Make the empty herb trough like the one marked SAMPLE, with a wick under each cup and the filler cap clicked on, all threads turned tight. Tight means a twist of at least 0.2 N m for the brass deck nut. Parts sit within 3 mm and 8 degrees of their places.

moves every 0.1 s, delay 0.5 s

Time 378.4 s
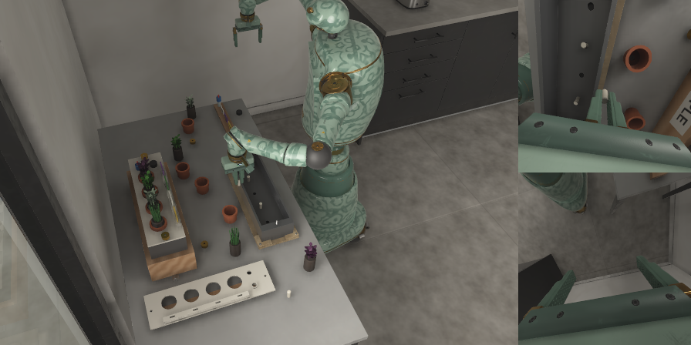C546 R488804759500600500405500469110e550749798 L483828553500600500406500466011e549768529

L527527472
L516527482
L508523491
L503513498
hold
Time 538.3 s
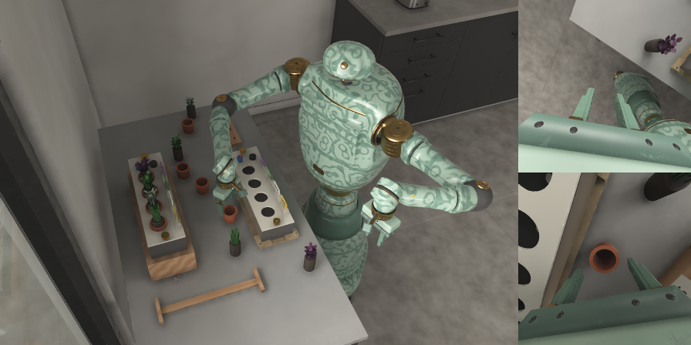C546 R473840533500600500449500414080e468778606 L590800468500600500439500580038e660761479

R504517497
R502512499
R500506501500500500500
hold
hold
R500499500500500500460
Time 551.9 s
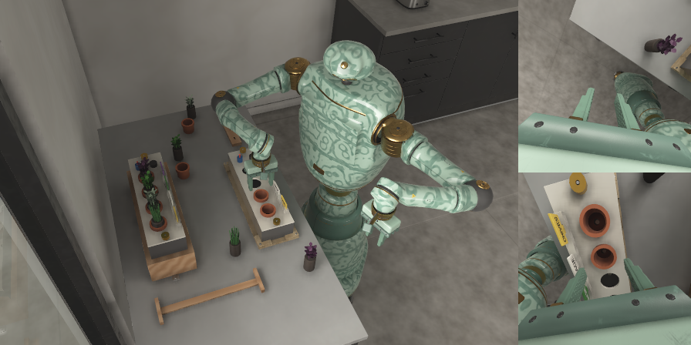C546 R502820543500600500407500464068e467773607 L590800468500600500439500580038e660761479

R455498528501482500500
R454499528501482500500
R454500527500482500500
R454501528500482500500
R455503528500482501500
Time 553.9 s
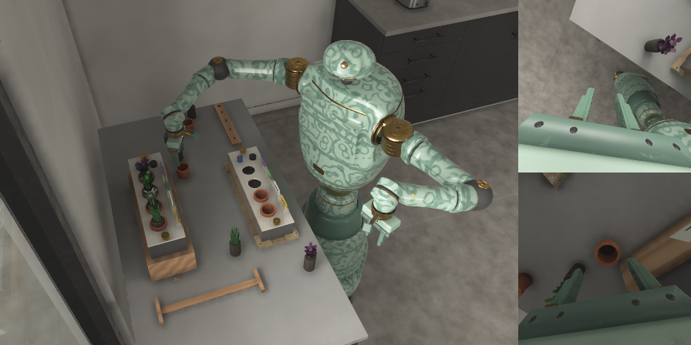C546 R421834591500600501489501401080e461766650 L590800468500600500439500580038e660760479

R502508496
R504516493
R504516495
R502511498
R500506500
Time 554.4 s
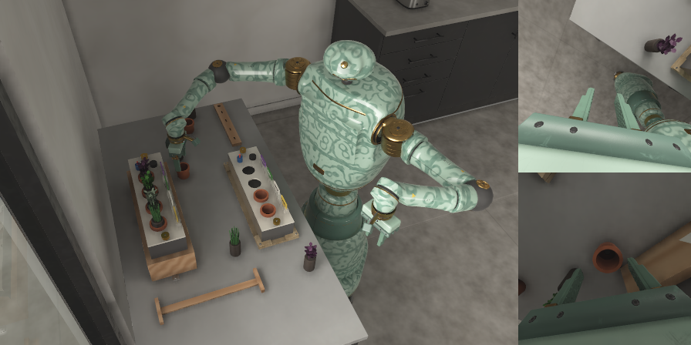C546 R421840591500600500489500401080e462769650 L590800468500600500439500580038e660760479

R500502501
hold
R500499500499500500460
R500499500500500500460
R501500501500500500460
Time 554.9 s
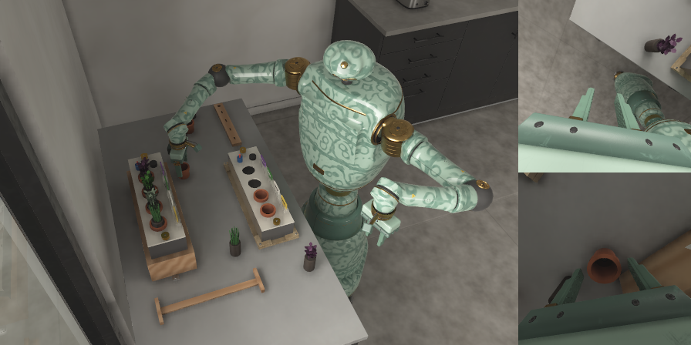C546 R423846589500600500488500401080e461772647 L590800468500600500439500580038e660760479

R501500500500500500490
R500498500500500500490
R500489500500500500490
R501478500
R504468499500501500500
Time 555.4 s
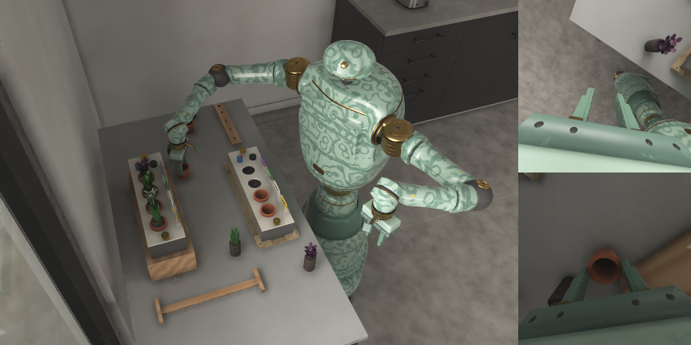C546 R423846589500600500488500401057e462772647 L590800468500600500439500580038e660760479

R510463496500504500500
R522468492500510499500
R534474487500514499500
R539480484500516500500
R541483484500518500500
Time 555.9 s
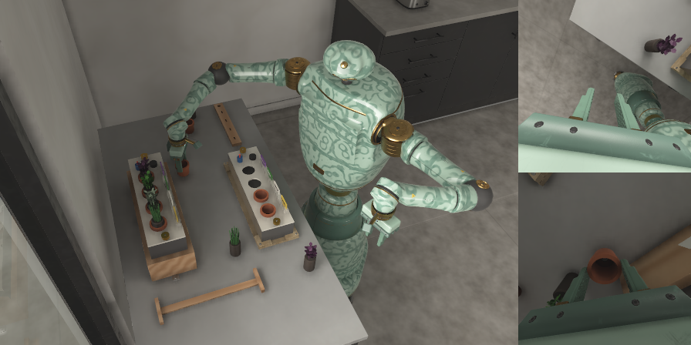C546 R423840589500600500488500401057e461770649 L590800468500600500439500580038e660760479

R541486484500518499500
R542488484500518499500
R542489483500518499500e498504490
R541490483500517500500
R541491484500517500500
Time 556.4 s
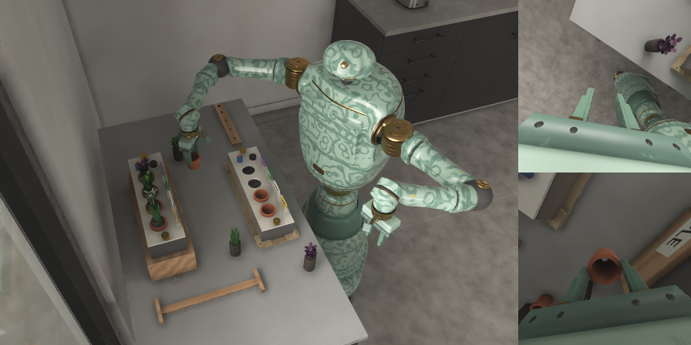C546 R438826583499600500467500406057e462764652 L590800468500600500439500580038e660760479

R541492484499517499500
R541494484499517499500
R541494484500517500500
R540495484500517500500
R541497483500518499500
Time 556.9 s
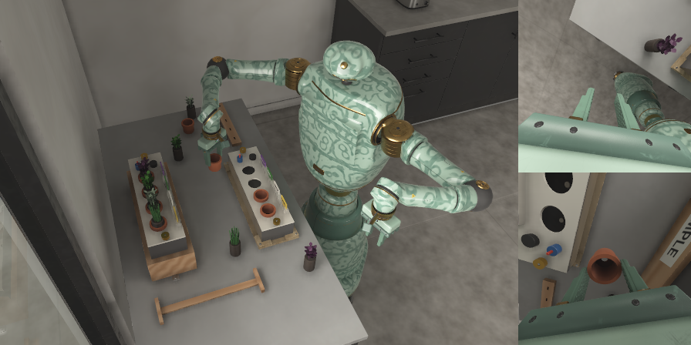C546 R460819574499600500438500422057e461764648 L590800468500600500439500580038e660761479

R540501485500517499500
R538504485500516500500
R529508489500512500500
R518510493499508500500
R509507498
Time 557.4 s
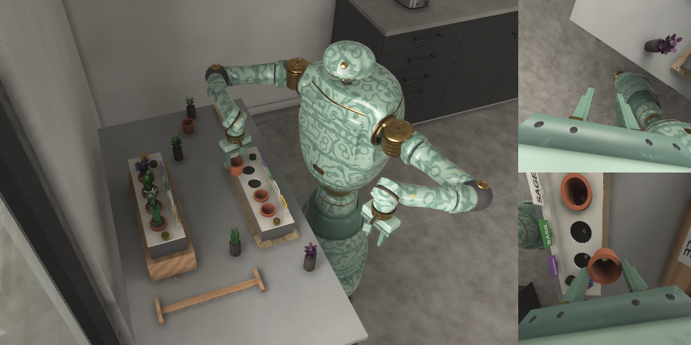C546 R482816566499600500416500446057e460766637 L590800468500600500439500580038e660761479

hold
hold
hold
R499509501
R499518502
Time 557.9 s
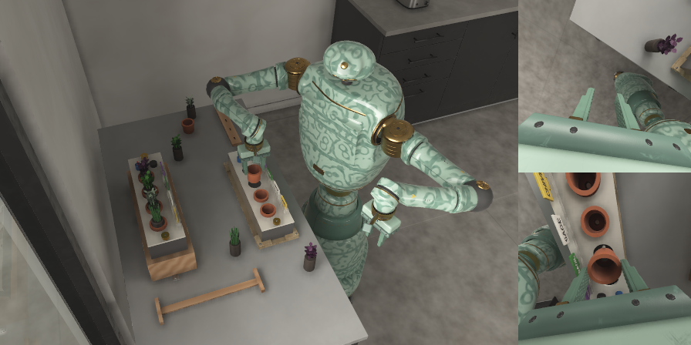C546 R497820560500600500406500466057e461771624 L590800468500600500439500580038e660761479

R500521502
R500520501500500500500
R500520501
R500518501
R500514501
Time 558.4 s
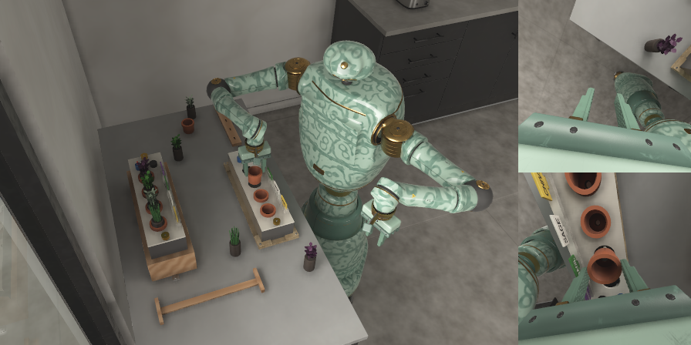C546 R497823560500600500406500466057e462773624 L590800468500600500439500580038e660761479

R500510501e503510500
R500505501e502506500
hold
hold
R500501501500500500511
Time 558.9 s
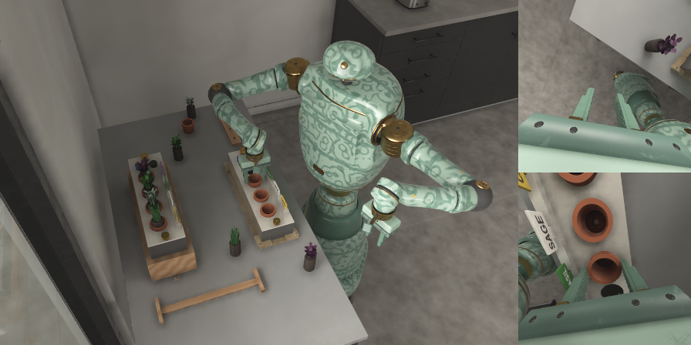C546 R497833560500600500406500466057e463779625 L590800468500600500439500580038e660761479

hold
hold
hold
R501497500
R500488500
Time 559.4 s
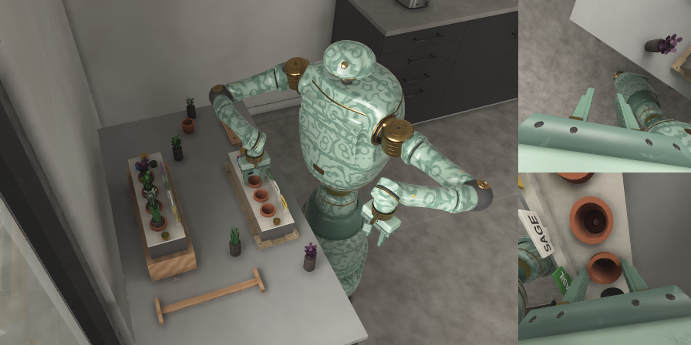C546 R497835560500600500406500466059e463781625 L590800468500600500439500580038e660760479

R500476500
R500465501
R498462504
R488470516
R478483529501500500512
R471493539
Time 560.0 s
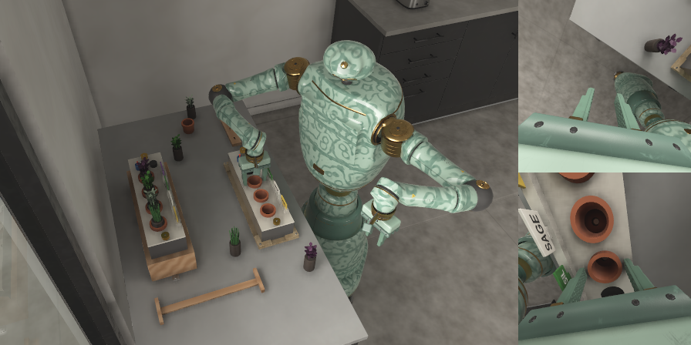C546 R497834560500600500406500466068e463780625 L590800468500600500439500580038e660760479

R469498542
R468501543
R468503544
R467504544
R467504545
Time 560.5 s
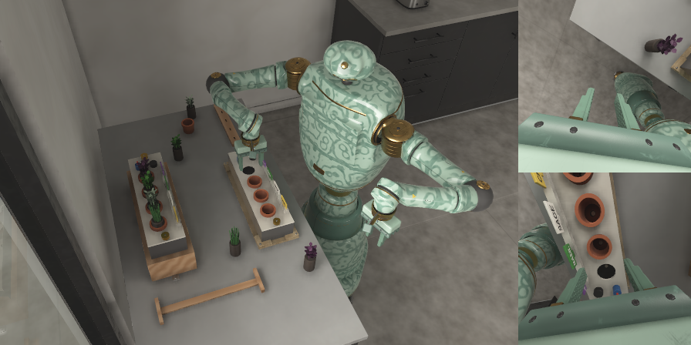C546 R492818567500600500406500466076e461770632 L590800468500600500439500580038e660760479

R468505544
R468506543
R468507543
R469507543
R468508544
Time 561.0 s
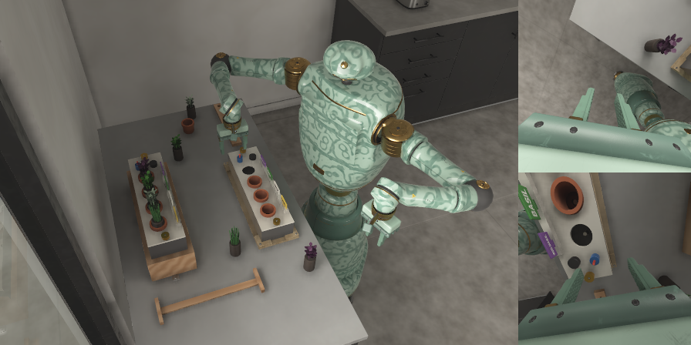C546 R474819590500600500406500466080e465767662 L590800468500600500439500580038e660760479

R467508544
R468508542
R468509542
R469510542
R469511543
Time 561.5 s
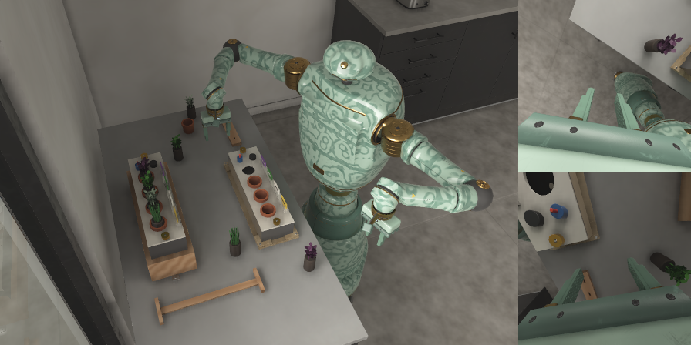C546 R457822613500600500406500466080e476764683 L590800468500600500439500580038e660760479

R468512542
R468513541
R470515540
R472517538
R479517527
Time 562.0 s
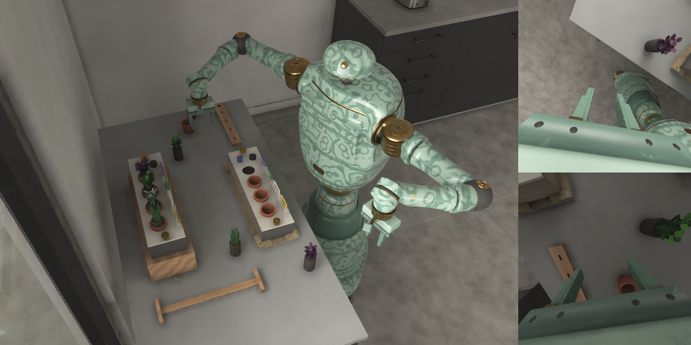C546 R440827636500600500406500466080e484763693 L590800468500600500439500580038e660760479

R487516517
R494509507
R498503502
hold
hold
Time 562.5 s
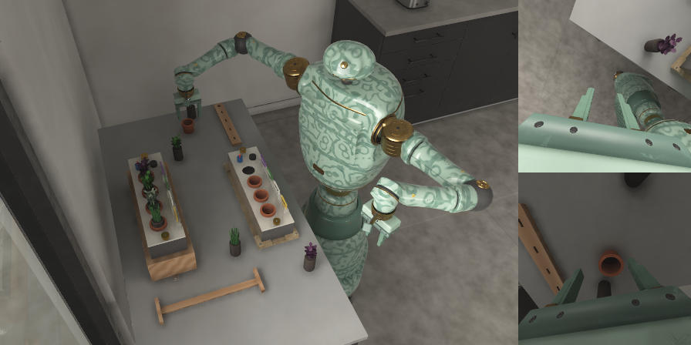C546 R423835658500600499406500466080e484763693 L590800468500600500439500580038e660760479

hold
hold
R500499498
hold
hold
hold
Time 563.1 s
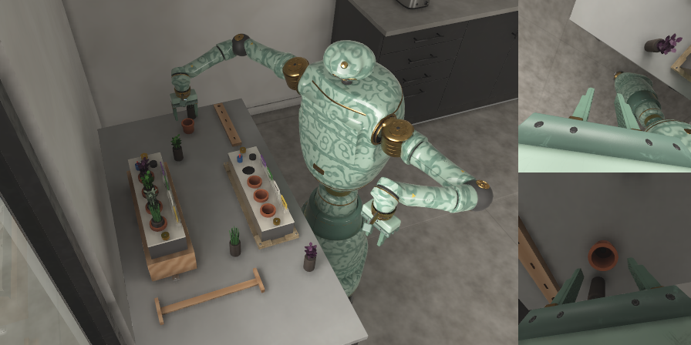C546 R419840662500600500406500466080e483764692 L590800468500600500439500580038e660760479

R502509496
R504518493
R503518494
R502513498
R501506500500500500500
hold
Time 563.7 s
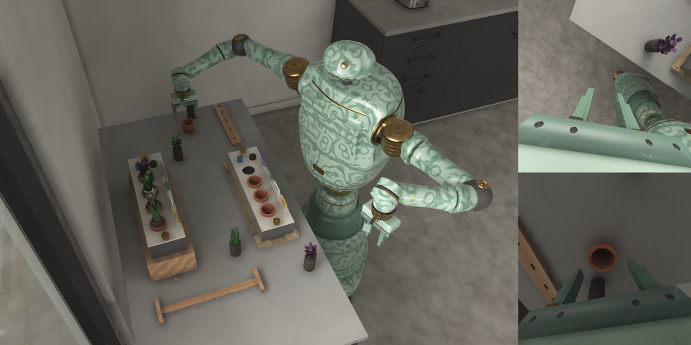C546 R419839662500600500406500466080e483764691 L590800468500600500439500580038e660760479

hold
R500500500500500500460
R500500500500500500460
R500499500500500500460
R500499500500500500490
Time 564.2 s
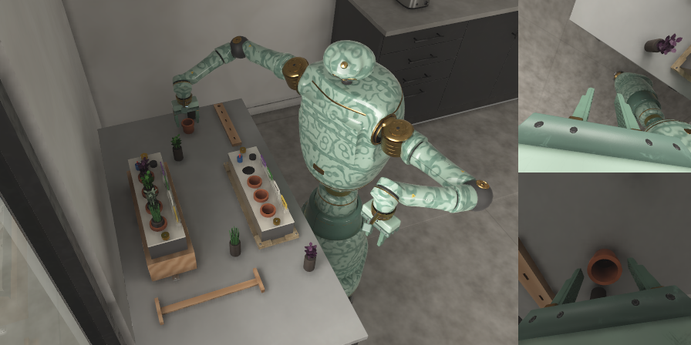C546 R420847659500600500406500466080e481766690 L590800468500600500439500580038e660760479

R500497500500500500490
R501488500500500500490
R502477497
R510471485
R519468473
R526471465
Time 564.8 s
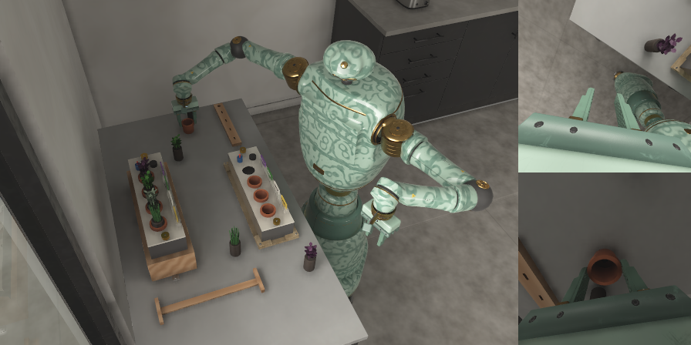C546 R420847659500600500406500466056e481766690 L590800468500600500439500580038e660760479

R529474461
R531477460
R531478459
R532480458
R533481458
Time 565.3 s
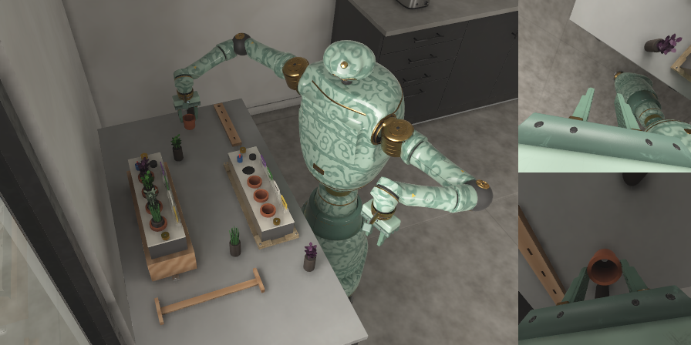C546 R424835653499600500406500466056e484763692 L590800468500600500439500580038e660760479

R533482459
R534483459
R535484458e481500478
R536485459e481499476
R536486459e480499472
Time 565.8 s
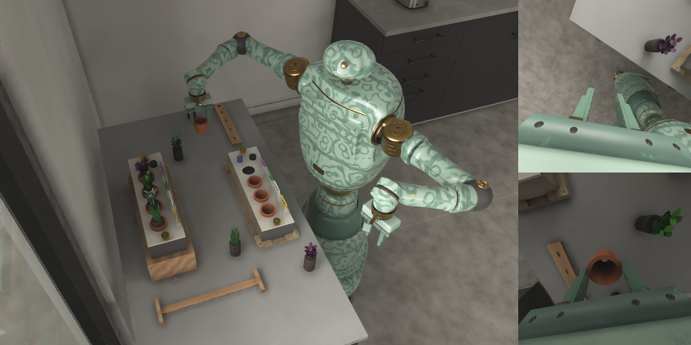C546 R441823632499600500406500466056e483763692 L590800468500600500439500580038e660760479

R537488458
R538490459
R538492460
R539495459499500500500
R538501460
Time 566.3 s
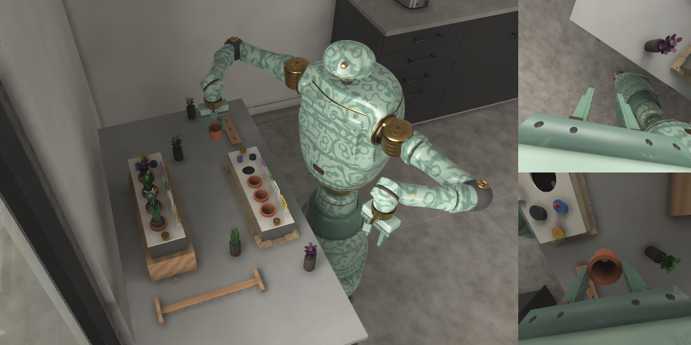C546 R459814611500600501406500466056e475763682 L590800468500600500439500580038e660760479

R534512466
R528522473
R517526484
R506523495
R501514500
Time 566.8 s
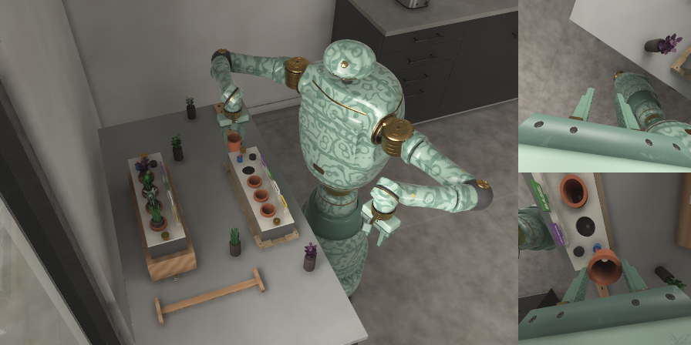C546 R479809589499600501406500466056e464765659 L590800468500600500439500580038e660760479

R500505501
hold
hold
hold
hold
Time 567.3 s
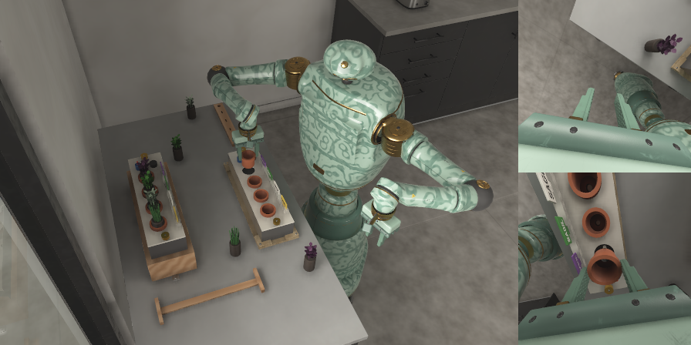C546 R491819577500600500406500466056e461772643 L590800468500600500439500580038e660760479

R500500501
hold
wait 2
R501509501
R501518501
R500521501
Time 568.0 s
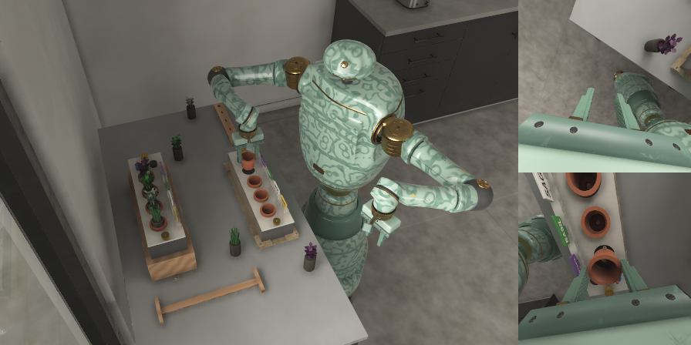C546 R491820578500600500406500466056e461773644 L590800468500600500439500580038e660760479

R500520501
R500519501
R500518501
R500514501
R501509501
R500505501
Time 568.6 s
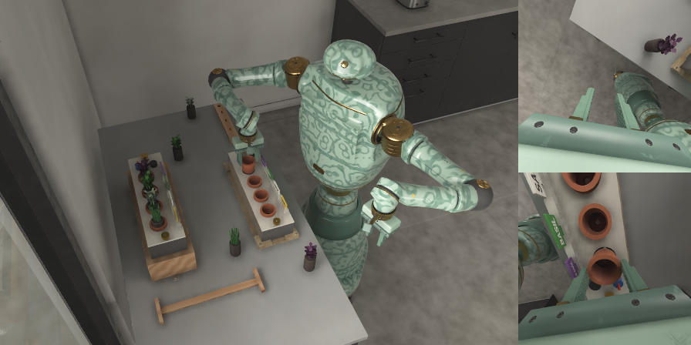C546 R491827578500600500406500466056e462776644 L590800468500600500439500580038e660760479

hold
R500500501
hold
R500500501500500500512
hold
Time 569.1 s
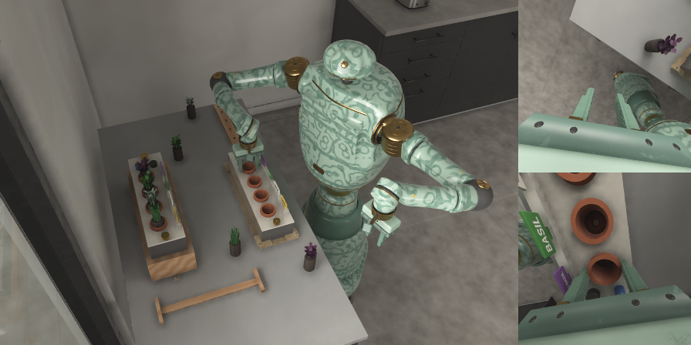C546 R491835578500600500406500466056e463780645 L590800468500600500439500580038e660760479

hold
hold
R500497500
R500488500
R500478500
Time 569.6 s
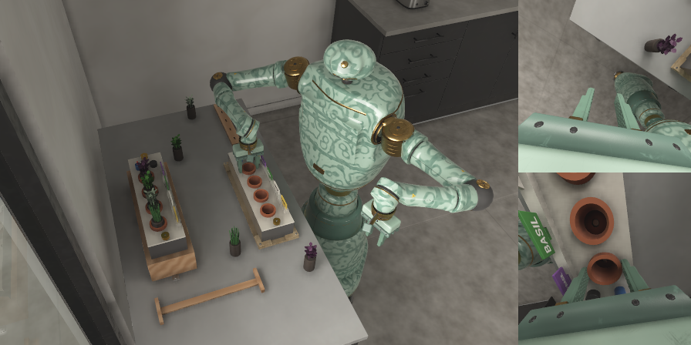C546 R491835578500600500406500466068e463780645 L590800468500600500439500580038e660760479

R500466500
R498460502
R486466508
R473476514500500500503
R462484519
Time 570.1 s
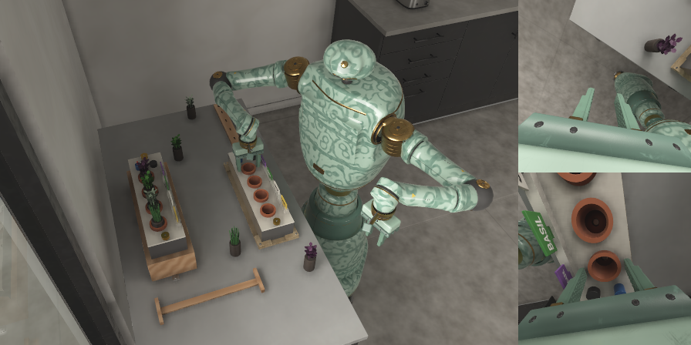C546 R491832578500600500406500466068e463779645 L590800468500600500439500580038e660760479

R457490522
R455494524501500500500
R454496524
R455498523
R455500524
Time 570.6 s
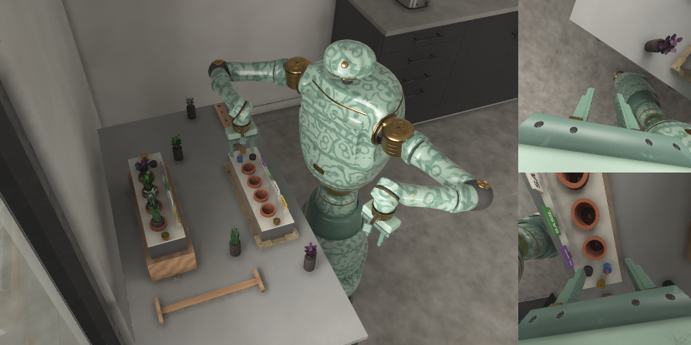C546 R483816582500600499406500466071e462769650 L590800468500600500439500580038e660760479

R455501524
R454502524
R454503523
R454504523
R455506523
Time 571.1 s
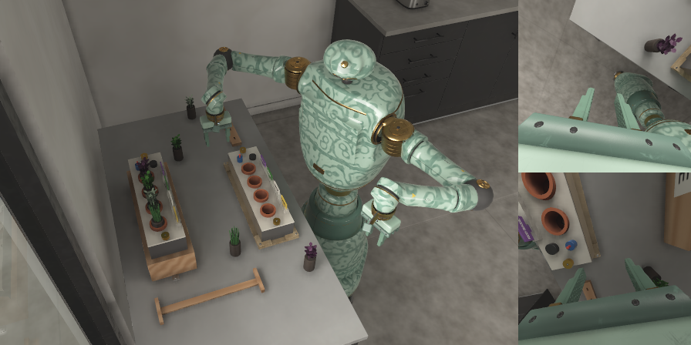C546 R458813594501600500406500466071e466765665 L590800468500600500439500580038e660760479

R455508523
R457511522
R460514521
R472516514
R484516508
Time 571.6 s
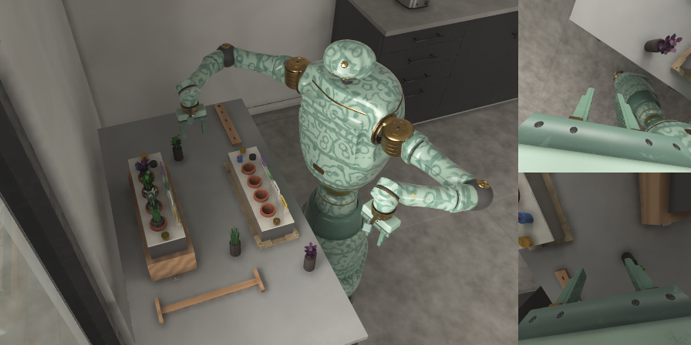C546 R433815607501600500406501466071e468764671 L590800468500600500439500580038e660760479

R494510503
hold
hold
hold
hold
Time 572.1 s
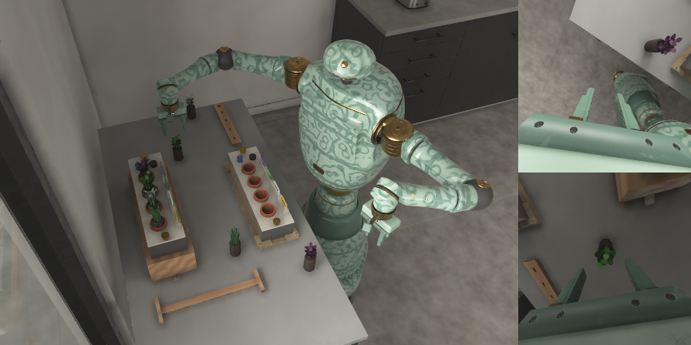C546 R414822617501600500406501466071e467765667 L590800468500600500439500580038e660760479

R502508496
R504517492
R504528493
R502534497
R501533499
R501529500500500500500
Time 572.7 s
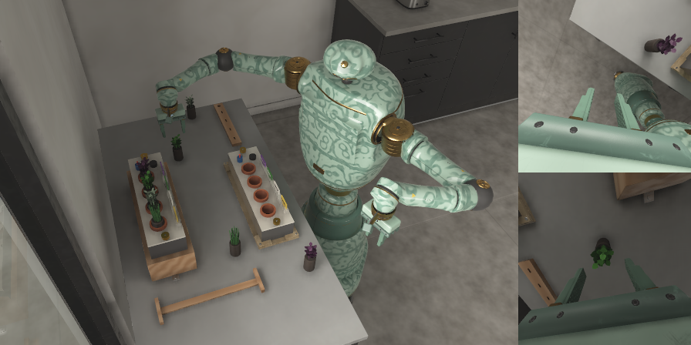C546 R413824617500600500406500466071e466766667 L590800468500600500439500580038e660760479

R500520501
R500512500
R501505500
hold
hold
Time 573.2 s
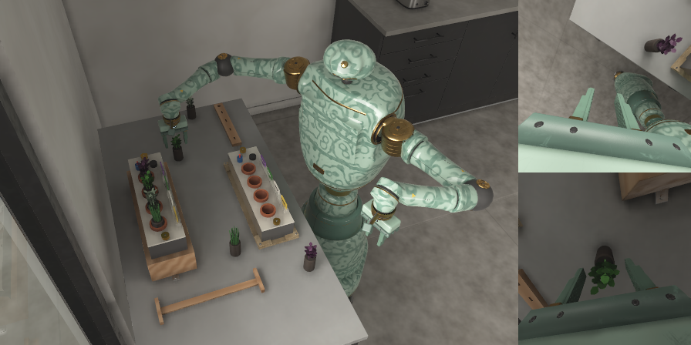C546 R414838614500600500406500466071e466772664 L590800468500600500439500580038e660760479

R500499500500500500460
R500499500500500500460
R500500500500500500460
R500500501500500500490
R500498501500500500490
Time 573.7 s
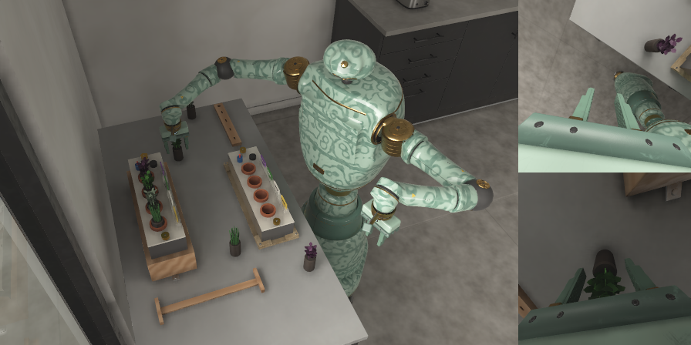C546 R414845614500600500406500466071e466774663 L590800468500600500439500580038e660760479

R501489500500500500490
R503479498
R514473490
R526472482
R535474477
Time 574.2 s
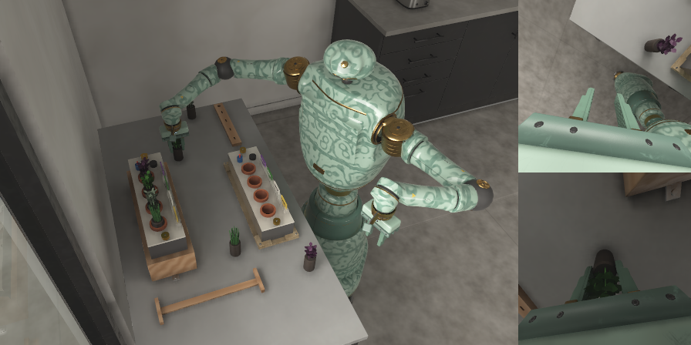C546 R414844614500600500406500466039e466774663 L590800468500600500439500580038e660760479

R540477474
R541480473
R541483473
R542484472
R543484471
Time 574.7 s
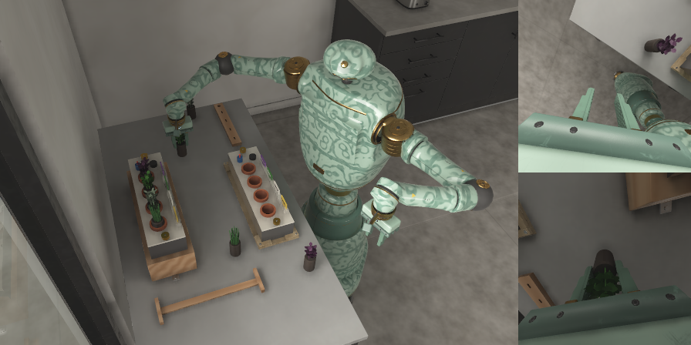C546 R422833609499600500406500466039e467770666 L590800468500600500439500580038e660760479

R543485471
R543486471
R543487472
R543488471
R543489471
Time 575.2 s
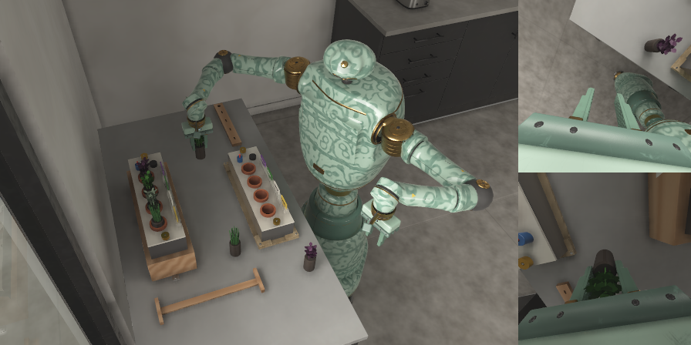C546 R444823595500600500406500466039e466768665 L590800468500600500439500580038e660760479

R543490471
R544491471
R543492472
R542495473
R541499473499500500500
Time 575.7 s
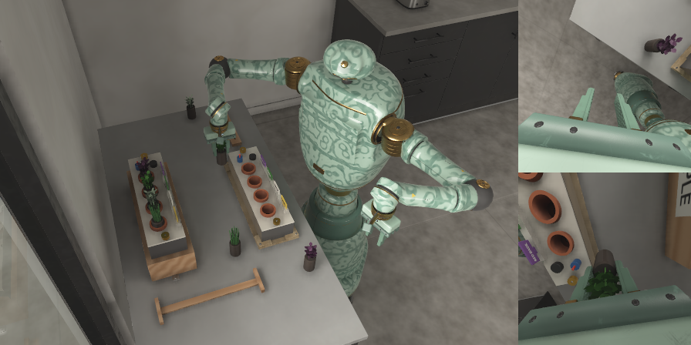C546 R467816580500600501406500466039e462767654 L590800468500600500439500580038e660760479

R531505480
R519508488
R509506495
hold
hold
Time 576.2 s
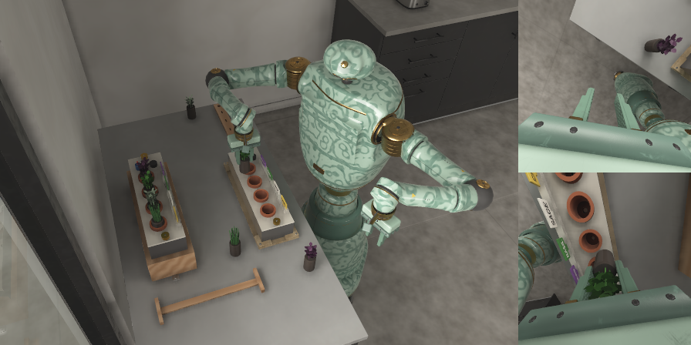C546 R490812565500600501406500466039e460768633 L590800468500600500439500580038e660760479

hold
R500508501
R500517501
R500519501
R500518501
R500518501
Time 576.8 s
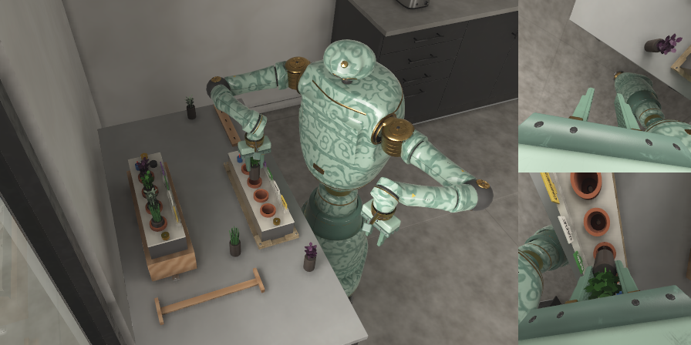C546 R497815560500600500406500466039e462770623 L590800468500600500439500580038e660760479

R500518500
R500516500
R501515500
R501512501
R500508501
